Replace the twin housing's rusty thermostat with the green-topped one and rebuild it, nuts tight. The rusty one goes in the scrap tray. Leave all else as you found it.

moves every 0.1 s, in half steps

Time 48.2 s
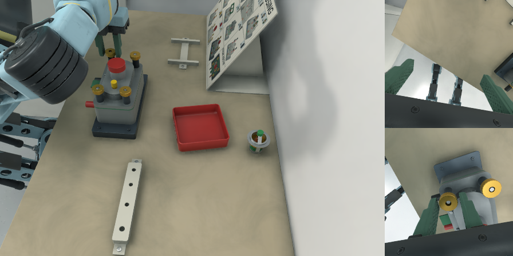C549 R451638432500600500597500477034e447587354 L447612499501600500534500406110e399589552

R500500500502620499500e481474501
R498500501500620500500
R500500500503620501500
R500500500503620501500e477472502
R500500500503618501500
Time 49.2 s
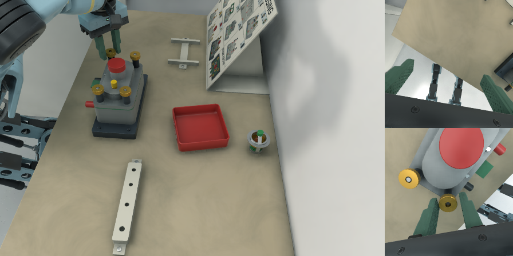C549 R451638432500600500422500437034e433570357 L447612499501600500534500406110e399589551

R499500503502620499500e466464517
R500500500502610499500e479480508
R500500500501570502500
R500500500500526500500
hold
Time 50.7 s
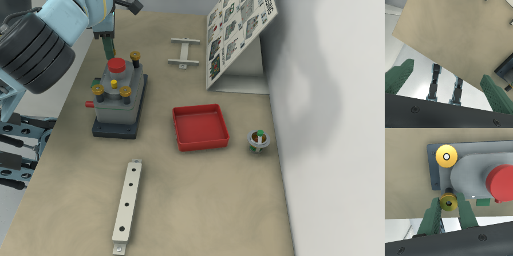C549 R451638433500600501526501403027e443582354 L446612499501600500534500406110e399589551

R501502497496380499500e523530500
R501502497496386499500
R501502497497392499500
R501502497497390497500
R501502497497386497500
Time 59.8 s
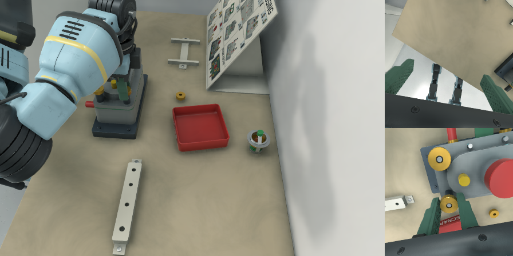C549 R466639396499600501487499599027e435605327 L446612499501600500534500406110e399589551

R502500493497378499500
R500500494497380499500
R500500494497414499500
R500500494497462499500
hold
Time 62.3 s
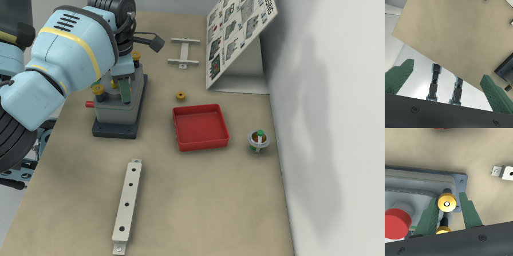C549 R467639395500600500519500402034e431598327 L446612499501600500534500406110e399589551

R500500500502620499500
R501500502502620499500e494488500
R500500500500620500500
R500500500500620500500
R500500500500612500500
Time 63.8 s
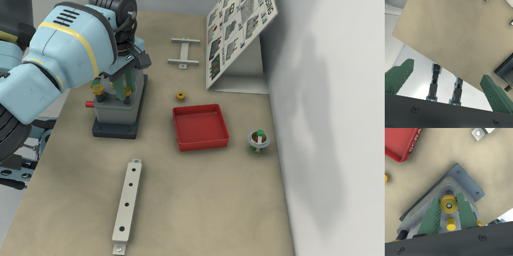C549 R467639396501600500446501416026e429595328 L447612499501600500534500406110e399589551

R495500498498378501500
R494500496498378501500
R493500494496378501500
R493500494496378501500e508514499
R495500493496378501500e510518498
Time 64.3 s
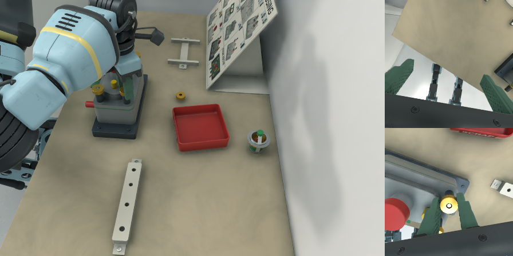C549 R467639396500600501562501421026e431599327 L447612499501600500534500406110e399589552

R495500491496378499500
R495500491496378499500
R497500491496378499500
R497500491496378499500
R498500490496378499500e506512498
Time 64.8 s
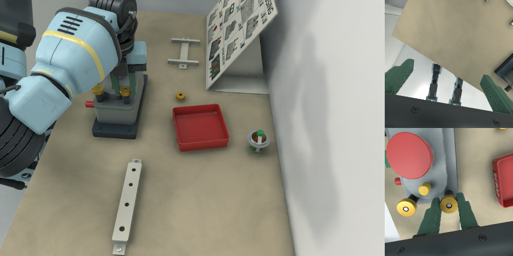C549 R467639397500600501600500510026e433601327 L447612499501600500534500406110e399589551

R498500490497378499500e508516499
R498500490497380499500e506514498
R501500491497378497500e504510499
R501500491497378497500e504510499
R501500491497380499500e502506499
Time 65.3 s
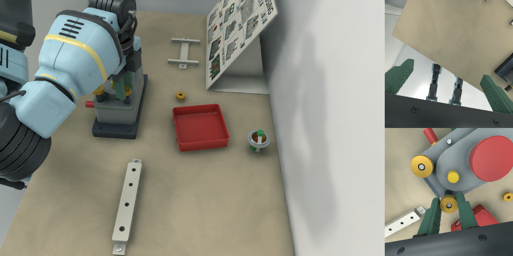C549 R466639396499600501524500597026e435604327 L446612499501600500534500406110e399589551

R501500491497380499500e502508499
R502500493497378499500e504510499
R502498493497378499500
R502498493497386499500
R500500494497428499500
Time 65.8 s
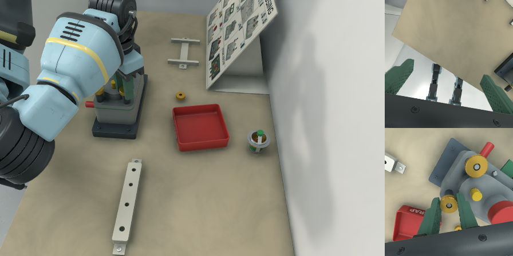C549 R466639396499600501425499566026e435606327 L447612499501600500534500406110e399589551

hold
R501500496497494499500
hold
hold
R501500496499550498510
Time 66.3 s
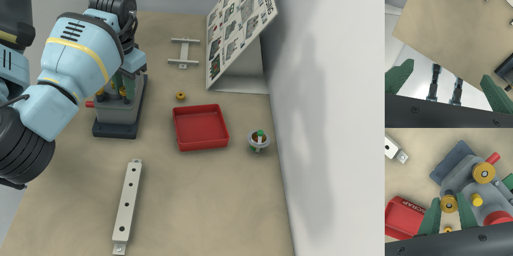C549 R466639396499600501418499557026e436606327 L447612499501600500534500406110e399589552

R501500496499600498508e497498499
R501500496500618500500
R500500500500618500500
R500498500500620500500
R500500500500622500500e499494503
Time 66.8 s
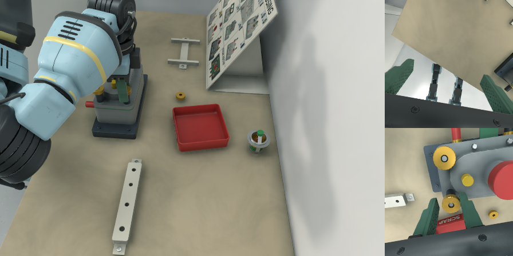C549 R466639395500600500505500600034e434604327 L446612499501600500534500406110e399589551

R502500499500622500500
R502500499500620500500
R500500500502620499500
R498500501502620499500
R500500500501620502500e498494501
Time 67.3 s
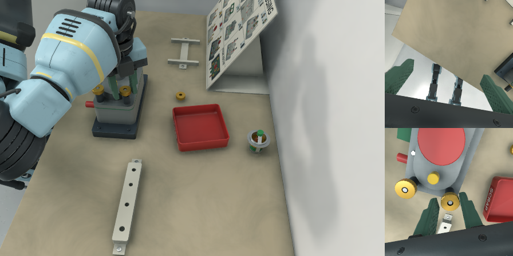C549 R466639395500600500587500549034e433602327 L447612499501600500534500406110e399589551

R500500500501620502500
R500500500500620500500
R500498500502620499500
R500500500502620499500e493492498
R500500500503620501500
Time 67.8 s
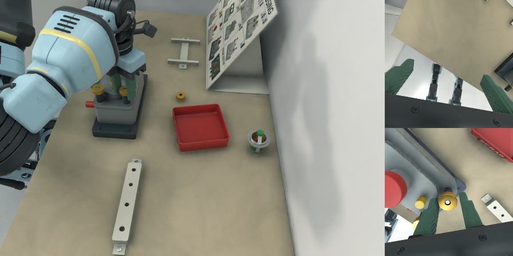C549 R466639395500600500576500435034e431599327 L446612499501600500534500406110e399589552

R501500502501620502500
R500500500500620500500e496490501
R500500500500620500500
R500500500502620499500
R500500500502620499500
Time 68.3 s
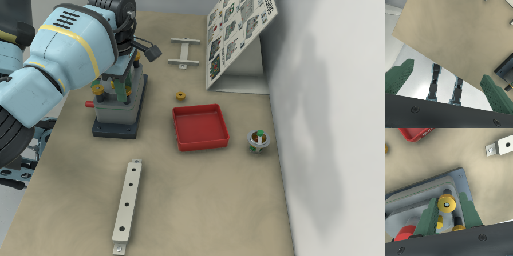C549 R467639395500600500486500401034e430596328 L446612499501600500534500406110e399589552

R498500501503620501500
R500500500503620501500e492488503
R500500500500612500500
R500500500500570500500
R500498500500526500500
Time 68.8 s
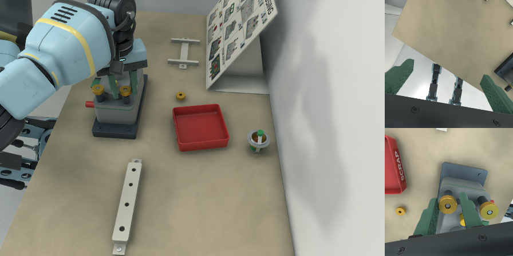C549 R466639395500600500406500466034e428592328 L447612499501600500534500406110e399589551

R500500500
hold
R500500500500490500466
R500500500500450500500
R500500500500406500500e509518497
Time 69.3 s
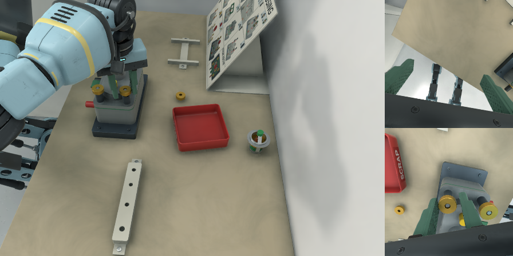C549 R466638395500600500411500454034e428592328 L446612499501600500534500406110e399589551

R500500500500384500500
R497500499498380501500
R497500497497380499500
R496500495498380501500e510518498
R496500495498380501500
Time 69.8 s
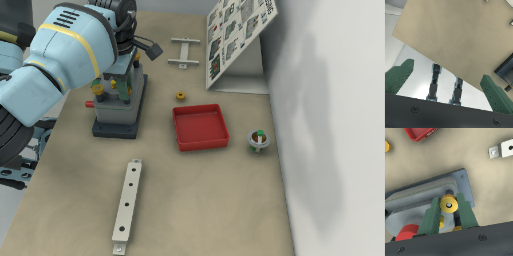C549 R467638396501600501500501400027e430597328 L447612499501600500534500406110e399589552

R496500495496380501500
R495500493496380499500
R495500493496380499500e511516500
R495500493496380499500
R497500492496380499500
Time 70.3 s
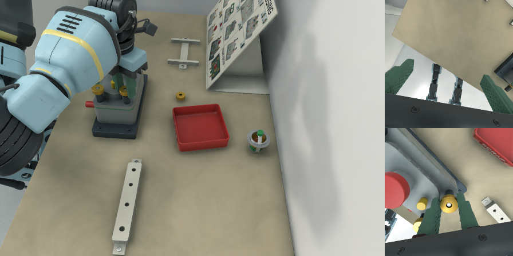C549 R467638396500600501590501456027e432600327 L447612499501600500534500406110e399589551

R497500491496378499500
R497500491496378499500
R498500490497380497500e506514500
R499500492497380497500
R499500492497382499500
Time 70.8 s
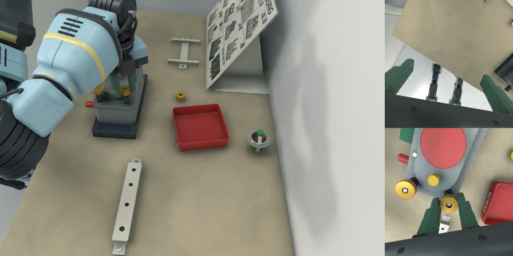C549 R467638396500600501579500562027e434603327 L447612499501600500534500406110e399589552

R499500492497380499500
R499500492497380499500
R499500492497380499500e507512502
R499500492497380499500e506514500
R500500494497380499500e504510499
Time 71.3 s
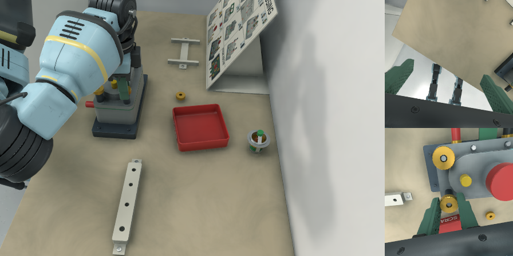C549 R466638396499600501479499598027e435605327 L447612499501600500534500406110e399589551

R500500494497380497500
R500500494497388499500
R500500494497430499500
R500500494497474499500
hold
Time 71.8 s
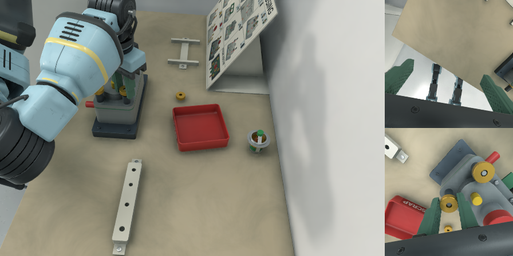C549 R467638396500600501418499557027e435606327 L447612499501600500534500406110e399589551

hold
R500500494498550501510
R500500494498600501507e500498500
R499500498498620501500
R500500500500620500500
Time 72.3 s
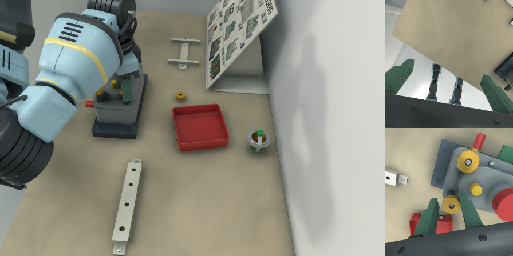C549 R466638395499600500461499592034e435605327 L446612499501600500534500406110e399589551

R503500501500620500500
R502500499500622500500
R499500498500622500500e498496501
R499500498500620500500
R500500500500620500500
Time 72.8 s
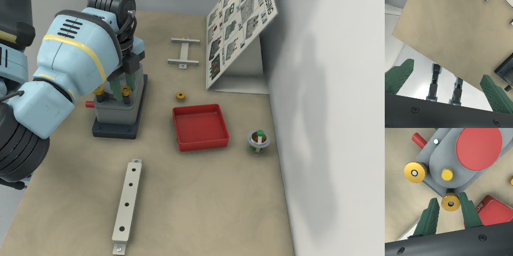C549 R466638395500600500566500575034e434603327 L447612499501600500534500406110e399589552

R500500500500620500500
R500500500502620499500
R500500500502620499500e496494499
R500500500501620502500
R500500500501620502500
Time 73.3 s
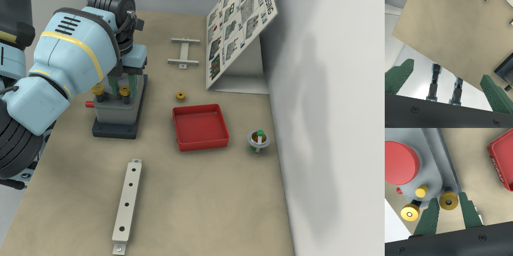C549 R466638395500600500596500473034e432601327 L446612499501600500534500406110e399589552

R501500502502620499500
R500500500502620499500e494492500
R500500500500620500500
R500500500501620502500
R500498500502620499500e494490500
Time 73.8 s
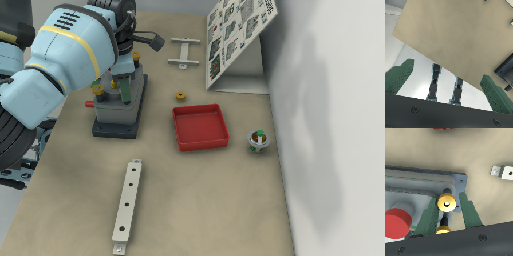C549 R467638395500600500518500402034e430597328 L447612499501600500534500406110e399589551

R500500500502620499500
R500500500502620499500
R500500500501620502500
R500500500501620502500e492486503
R500500500502612499500
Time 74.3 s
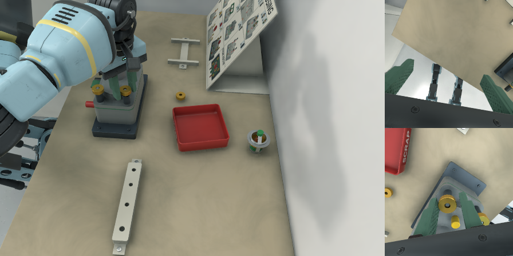C549 R467638395500600500420500440034e428593328 L446612499501600500534500406110e399589552

R500500500502570499500
R498500501500526500500
hold
hold
R502498499500450500466
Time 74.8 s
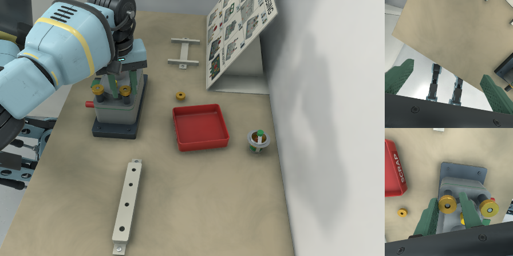C549 R466638395500600500405500468034e428592328 L447612499501600500534500406110e399589551

R502498499500400500500e511520496
R496500499498380501500
R496500499498380501500
R495500498498378501500
R493500498498378501500
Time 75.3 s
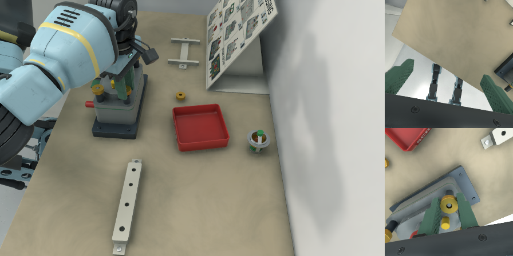C549 R467638396501600501478501403027e430596328 L447612499501600500534500406110e399589552

R492500496498378501500e509520497
R493500494496378501500
R493500494496378501500
R495500493496380501500
R495500493496380501500
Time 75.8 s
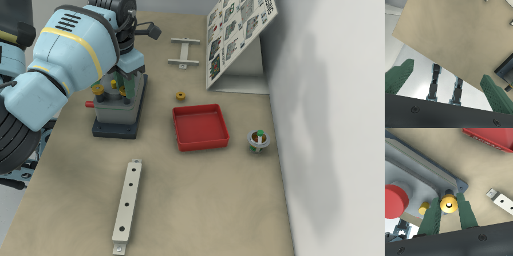C549 R467638396500600501578500437026e432599327 L447612499501600500534500406110e399589552

R497500492496380499500e508516497
R497500491496380499500
R497500491496380499500
R497500492496378499500
R499500492497378499500
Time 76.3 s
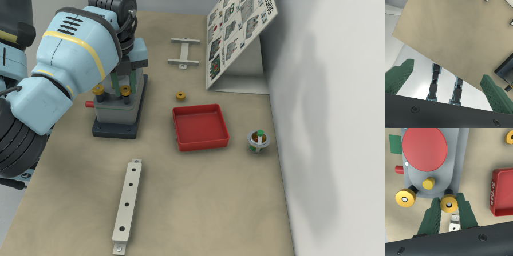C549 R467638396500600501591500542026e433602327 L447612499501600500534500406110e399589551

R499500492497378499500e506514498
R499500492497380499500e506514498
R499500492497380499500e504510499
R499500492497378497500e504510499
R499500492497378499500e504510499
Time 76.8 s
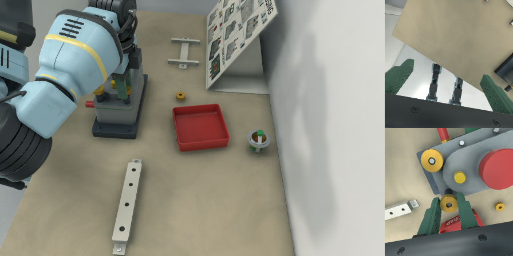C549 R466638396500600501502499600026e435604328 L447612499501600500534500406110e399589551

R500500494497380499500e504510499
R500500494497380499500
R500500494497388499500
R500500494497428499500
hold
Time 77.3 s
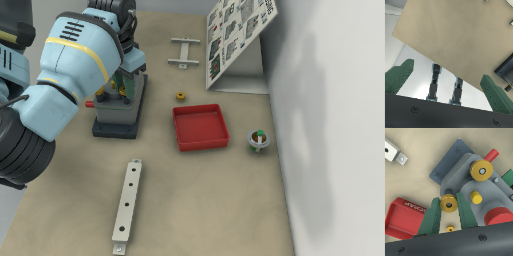C549 R467638396500600501419499558026e436606327 L447612499501600500534500406110e399589551

hold
hold
R500500494498550501510
R500500494498598501508
R499500498499618498500e499494503
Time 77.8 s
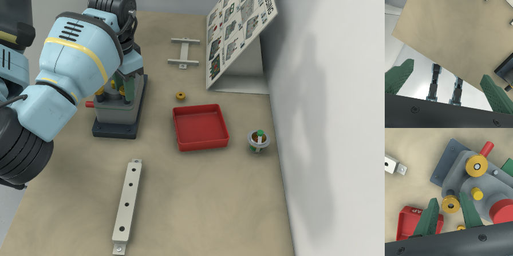C549 R466638395499600501442499582034e435605327 L447612499501600500534500406110e399589551

R501500502500620500500
R500500500500620500500
R500500500500620500500
R500500500500622500500e498494501
R500500500502620499500
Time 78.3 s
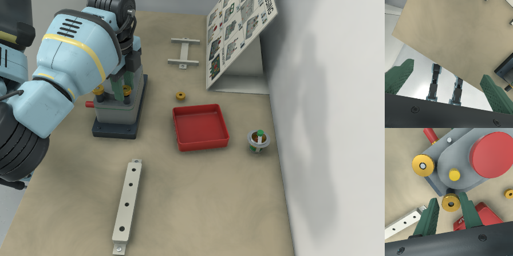C549 R466638395500600500548500588034e434603327 L446612499501600500534500406110e399589551

R502500499500620500500
R500500500501620502500
R500500500503620501500
R500500500502620499500e496496499
R500500500500620500500
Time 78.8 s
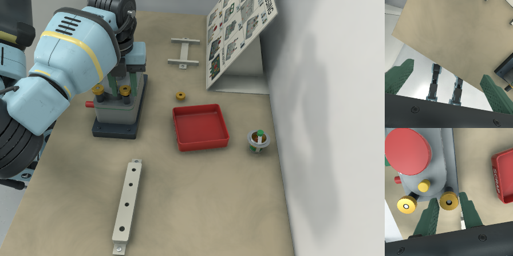C549 R467638395500600500600500507034e432601327 L447612499501600500534500406110e399589552

R500500500500620500500
R500498500502622499500
R498500501503620501500e496492499
R500500500503620501500
R500500500501620502500
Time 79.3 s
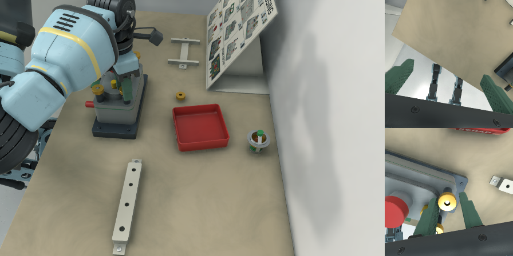C549 R467638395500600500540500408034e431598327 L446612499501600500534500406110e399589552

R500500500500620500500
R501500502500620500500e494490502
R500500500502620499500
R500500500502620499500
R500498500500620500500
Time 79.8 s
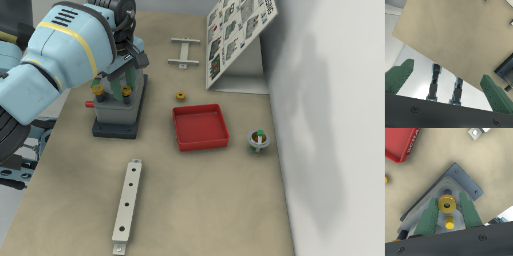C549 R467638395500600500435500424034e429594328 L447612499501600500534500406110e399589551

R498500501501620502500e492484503
R500500500503620501500
R500500500502610499500
R500498500500570500500
R498500501500526500500
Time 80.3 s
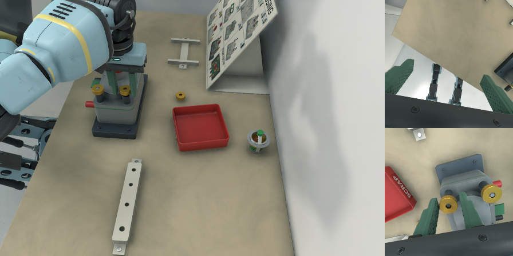C549 R466638395500600500400500510034e426590329 L446612499501600500534500406110e399589551

hold
hold
R503500501500450500466e510514498
R503500501500400500500
R498500501498380501500
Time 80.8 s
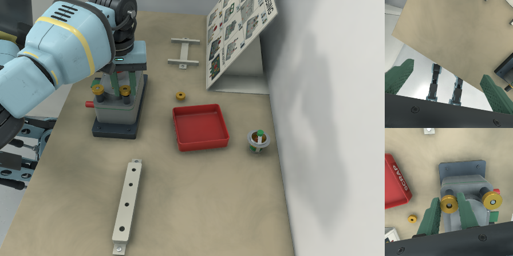C549 R467638395500600500403500477027e428592328 L447612499501600500534500406110e399589551

R498500501497378499500
R496500501500380500500e511520496
R496500499500380500500
R496500499498378501500
R495500498498378501500
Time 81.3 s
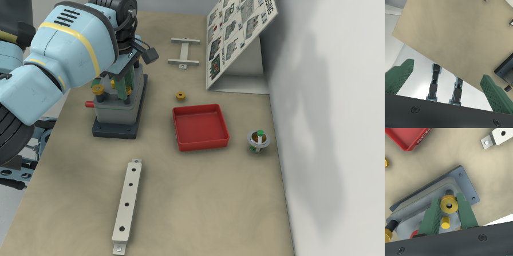C549 R467638396501600500478500402027e430596328 L447612499501600500534500406110e399589552

R495500498498380501500e508516497
R494500496498380501500
R493500494496378501500
R495500493496378499500e508514499
R495500493496378499500e508516499
